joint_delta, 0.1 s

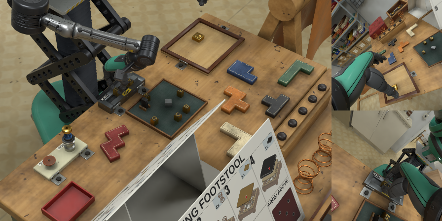R joints 104 52 -107 79 114 -113 -151, 445 -333 49, -2 1 -100, -100 3 2, 4, tips 15 34 124, 16 61 125, 7 45 63, -10 43 56, -22 42 51. L joints 108 17 -77 99 65 -98 77, 495 -47 240, 0 0 -100, -100 0 0, 96, tips 15 12 123, 21 -106 124, 4 -106 125, -13 -107 122, -28 -104 102. Torso joints 233. Camera 1206 -1244 1175, -38 59 -72, 83 56 2

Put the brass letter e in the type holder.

R496494502501501505506496t502513496i502488496m500499501r500500500l500500500
